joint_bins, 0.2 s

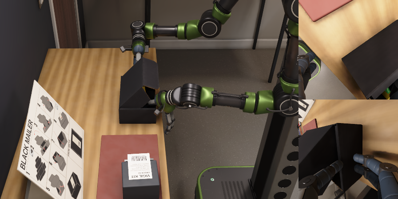R joints 16 21 62 84 -105 78, 568 -148 975, 4 72 -69, 3 -70 -72, 20, tips 0 -19 145, 12 18 147, -12 18 147. L joints -11 -13 104 34 -37 138, 498 89 911, 32 -17 -93, 76 -54 36, 125, tips 0 72 145, 12 -70 147, -12 -70 147. Torso joints 758. Base. Camera 574 1297 1974, -3 -78 -62, -100 3 1

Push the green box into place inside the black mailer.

128 128 128 128 128 128 11 128 128 128 128 128 128 128 128 128 127 128 128 126 129 130 247 128 128 128 128 128 128 128 128 128 128 128 128 128
